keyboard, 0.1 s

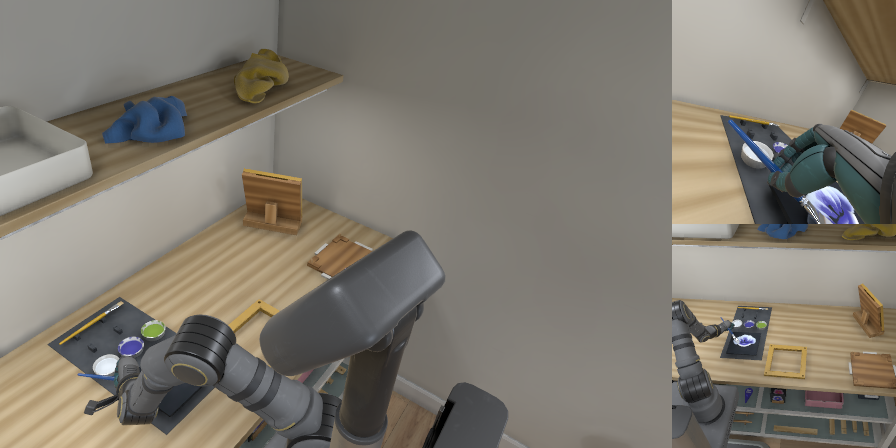R -403 991 705, -45 85 27, -12 -36 93, 6, tips 13 30 104, 17 48 105, 3 48 105. Base. Camera 1049, 6 58 81, 99 -10 0

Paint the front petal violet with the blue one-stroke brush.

> d1 r3 e1 x6
